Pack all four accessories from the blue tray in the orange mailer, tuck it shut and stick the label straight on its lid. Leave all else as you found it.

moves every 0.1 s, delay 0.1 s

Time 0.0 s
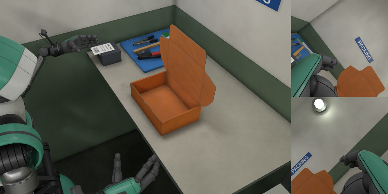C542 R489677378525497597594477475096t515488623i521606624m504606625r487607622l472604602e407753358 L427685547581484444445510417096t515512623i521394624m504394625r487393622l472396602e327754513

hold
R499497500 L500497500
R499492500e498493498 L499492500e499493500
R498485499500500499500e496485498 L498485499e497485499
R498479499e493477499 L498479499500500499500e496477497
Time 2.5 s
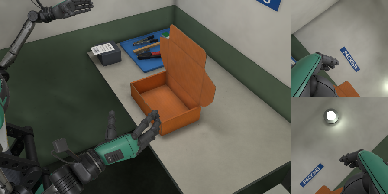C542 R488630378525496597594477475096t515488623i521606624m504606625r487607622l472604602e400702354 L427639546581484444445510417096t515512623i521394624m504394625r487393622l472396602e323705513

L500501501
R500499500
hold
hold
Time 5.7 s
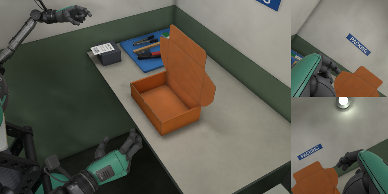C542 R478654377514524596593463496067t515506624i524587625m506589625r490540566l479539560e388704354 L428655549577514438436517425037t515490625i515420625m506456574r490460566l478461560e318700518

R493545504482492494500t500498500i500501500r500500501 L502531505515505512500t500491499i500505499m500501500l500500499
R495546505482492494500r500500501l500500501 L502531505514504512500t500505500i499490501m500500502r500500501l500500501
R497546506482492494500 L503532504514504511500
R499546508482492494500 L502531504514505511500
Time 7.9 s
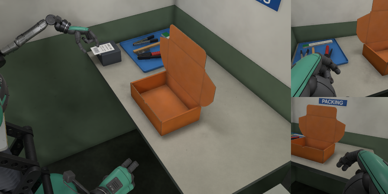C542 R476702383503574567579458544066t515506624i524587626m506588625r490540566l478539560e380704351 L429696554542578454414518452035t515488624i515419626m506456574r490459566l479461560e318692529

L500500501e530521475
Le531518475
L499500501500500500500e530514476
L500499500e521508484
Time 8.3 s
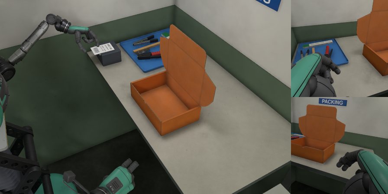C542 R476702382503574567579458544066t515506624i524587626m506588625r490540566l478539560e380704351 L429696554542578453414518452035t515488624i515419626m506456574r490459566l479461560e330701519

Le510503493
hold
hold
hold
L500500500 B503503498
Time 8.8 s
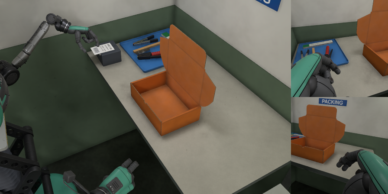C542 R476702382503574567579458544066t515506624i524587626m506588625r490540566l478539560e380704351 L429695554542578453414518452035t515488624i515419626m506456574r490459566l479461560e335703515

B510507494
B518513489
B525518485
B531524481
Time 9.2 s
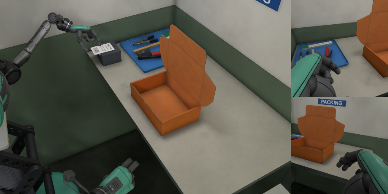C542 R477701383504574567580457543066t515506624i524587626m506588625r490540566l478539560e381704354 L433695556542578453414518453035t515488624i515419626m506456574r490459566l479461560e338703518

B537527477
B541531474
B545533472
B548535471
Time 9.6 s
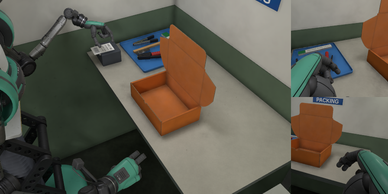C542 R482702390507574567582457539066t515506624i524587626m506588625r490540566l478539560e385704368 L447695565539578451411518458035t515488624i515419626m506456574r490459566l479461560e352703534

B549535470
B549536470
B548535470
B546533471
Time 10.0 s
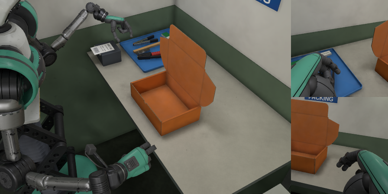C542 R491702400512574566585458532066t515506624i524587626m506588625r490540566l478539560e392704386 L470696577535578448408518465035t515488624i515419626m506456574r490459566l479461560e373703554

B542531474
B538528477
B533524480
B526519484
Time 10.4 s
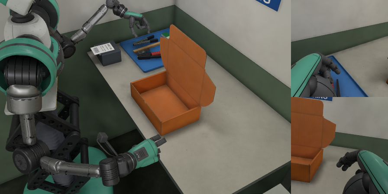C542 R499702408517574565587458525066t515506624i524587626m506588625r490540566l478539560e399704401 L492696586531578445406518472035t515488624i515419626m506456574r490459566l479461560e393703570

B519514488
B511509493
hold
hold
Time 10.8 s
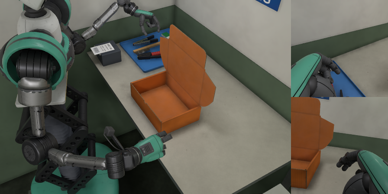C542 R505702413520574564588458522066t515506624i524587626m506588625r490540566l478539560e403704408 L505696591528578444404517476035t515488624i515419626m506456574r490459566l479461560e404703577

hold
hold
hold
hold
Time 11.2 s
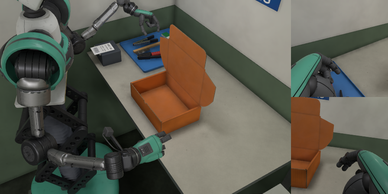C542 R504702412520574564588457521066t515506624i524587626m506588625r490540566l478539560e403704408 L505695590528578444404518476035t515488624i515419626m506456574r490459566l479461560e404703577

hold
hold
L504502504501499501500
L510505509501497502500
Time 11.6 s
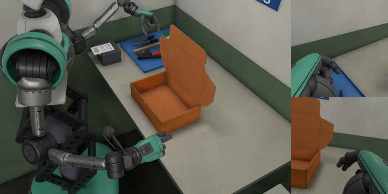C542 R505702413520574564588458522066t515506624i524587626m506588625r490540566l478539560e403704408 L505696591528578444404518476035t515488624i515419626m506456574r490459566l479461560e404703578

L518510518502494503500
L525514525503492505500
L530518530503491506500
L533519533503490506500
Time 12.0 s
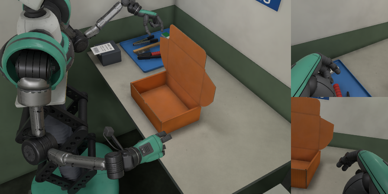C542 R504702413520574564588458521066t515506624i524587626m506588625r490540566l478539560e403704408 L511700597528580448405514471035t515488624i515419626m506456574r490459566l479461560e408701580

L534520534504489506500
L535520534505489507500
L535520534505489507500
L535520534504489506500
